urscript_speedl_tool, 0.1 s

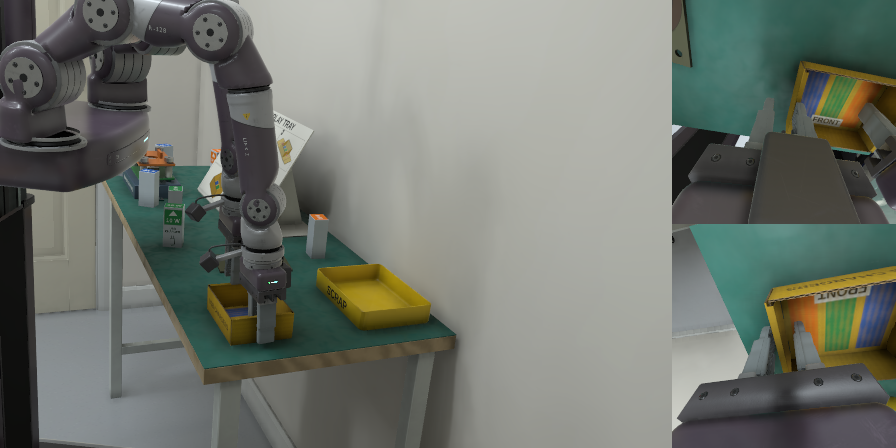R -70 548 1067, 6 100 -1, -44 3 90, 28. L -136 506 1208, -1 100 3, 42 3 -91, 27. Base. Camera 1367, 3 31 95, 99 -10 0

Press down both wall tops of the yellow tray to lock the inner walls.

speedl(in_tool([0.000, 0.000, 0.000, 0.00, 0.00, 0.00]), a=5) # right
rq_move(180) # right
speedl(in_tool([0.000, 0.000, 0.000, 0.00, 0.00, 0.00]), a=5) # left
rq_move(180) # left
set_base([0.000, 0.000, 0.00])
